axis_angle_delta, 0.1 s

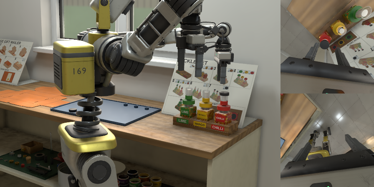R 279 -197 1180, 0 0 -100, 0 -100 0, 110. L 580 72 1077, 1 0 -100, 35 94 0, 55. Base. Camera -405 -1454 1427, 37 90 -23, 93 -37 1

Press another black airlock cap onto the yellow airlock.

right position: 0.0 0.0 0.0
left position: -3.4 3.5 1.0; rotation: -0.17 0.98 0.07 0.2
base: 0.0 0.0 0.0
